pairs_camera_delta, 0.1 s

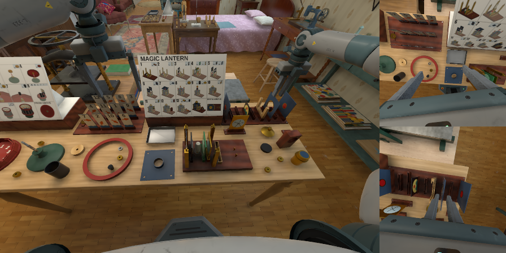R 475 -177 739, 0 65 76, 100 -3 2, 24. L -258 -135 507, 0 65 76, 97 -20 16, 128. Base. Camera 609, 0 -65 -76

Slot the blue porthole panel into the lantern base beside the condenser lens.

R: position x=+1 y=+17 z=+20 rotation rx=+0.4 ry=-0.8 rz=+0.7 grip=+1 | L: position x=+0 y=+0 z=+0 | base forward=+0 left=+0 turn_left=+0.0
